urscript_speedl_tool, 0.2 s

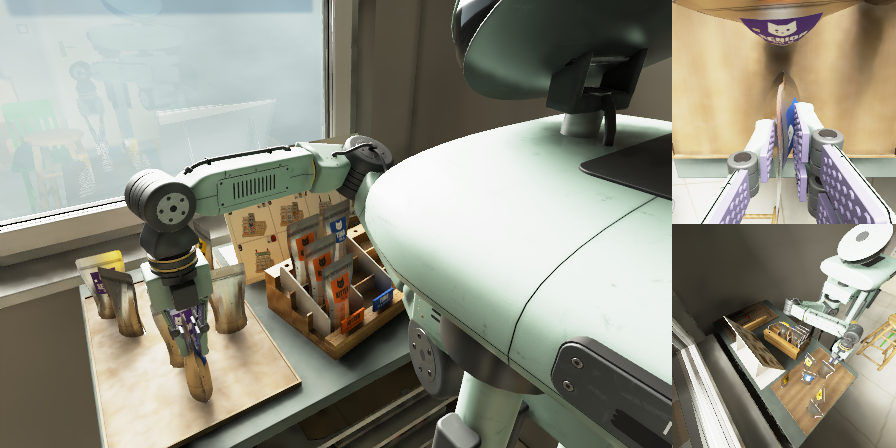R -228 470 481, -1 100 0, 85 1 53, 14. Base. Camera 585, 0 48 88, 100 0 0

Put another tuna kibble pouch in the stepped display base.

speedl(in_tool([-0.002, 0.007, -0.028, 0.00, 0.00, 0.00]), a=5)
rq_move(227)
set_base([0.000, 0.000, 0.00])
